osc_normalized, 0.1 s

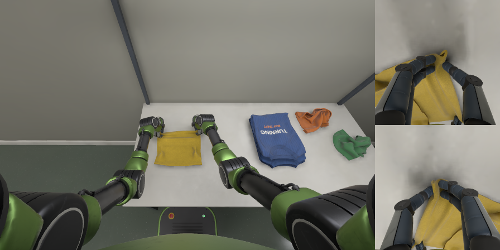R 640 -68 819, 0 1 -100, -89 -46 -1, 8, tips 0 -15 146, 12 10 147, -12 12 146. L 622 184 819, 0 0 -100, 93 -37 1, 13, tips 0 18 146, 12 -12 147, -12 -12 147. Base. Head 0 57. Camera 103 0 1740, 54 0 -84, 0 -100 0

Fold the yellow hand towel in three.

[-0.004, -0.003, 0.000, 0.000, 0.000, 0.000, 0.94, 0.000, 0.000, 0.000, 0.000, -0.009, 0.000, 0.000, -0.010, 0.000, 0.000, 0.000, 0.000, 0.000, 0.000, 0.000, 1.00, 0.000, 0.000, 0.000, 0.000, 0.008, 0.001, 0.000, 0.010, 0.000, 0.000, 0.000, 0.000, 0.000, 0.000]
